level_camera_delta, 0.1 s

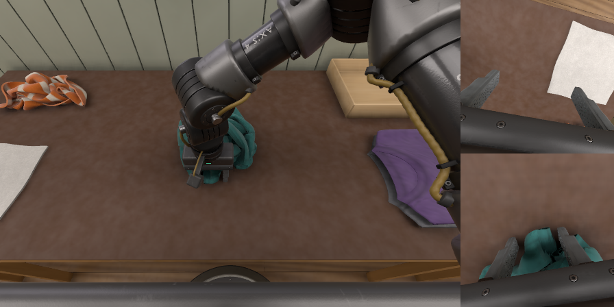R -49 496 279, 0 100 0, -100 0 0, 61. L -462 249 229, 0 100 0, -100 0 0, 110. Base. Head 0 54. Camera 509, 0 81 58, 100 0 0

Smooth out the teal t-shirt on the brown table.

R500499500500500500487 L500500500 B500500500 E500500
